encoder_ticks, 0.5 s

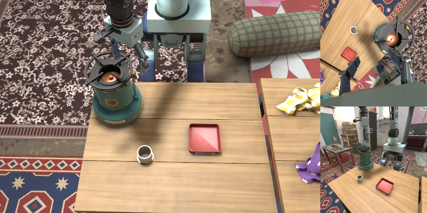R joints 10 8 -10 106 1 66 14, 423 -133 384, 0 0 -100, -55 -83 0, 101. Torso joints 388. Base. Camera 1042 11 1134, -51 -4 -86, -4 100 -3
2158,2136,1936,3257,2064,2802,2203,101,388,0,0,2048

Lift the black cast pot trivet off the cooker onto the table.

2205,2170,1893,3289,2082,2739,2234,97,388,0,0,2048
